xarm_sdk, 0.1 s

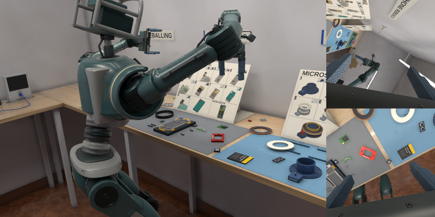R 448 -181 1114, 0 0 -100, 0 -100 0, 110. L 429 445 1206, 50 -86 -2, 25 13 96, 110. Base. Camera -275 -1151 1380, 38 87 -31, 90 -42 -8
right.set_servo_cartesian([448.2, -181.3, 1114.0, 180.0, 0.0, 0.0])
right.set_gripper_position(850)
left.set_servo_cartesian([428.7, 444.8, 1206.0, 91.0, 16.3, 30.4])
left.set_gripper_position(850)
base.move(0.0, 0.0, 0.0)

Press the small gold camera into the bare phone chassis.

right.set_servo_cartesian([448.3, -181.0, 1114.1, 180.0, 0.0, 0.0])
left.set_servo_cartesian([422.5, 445.4, 1169.9, 103.9, 22.2, 35.9])
base.move(-0.1, 0.0, 0.0)
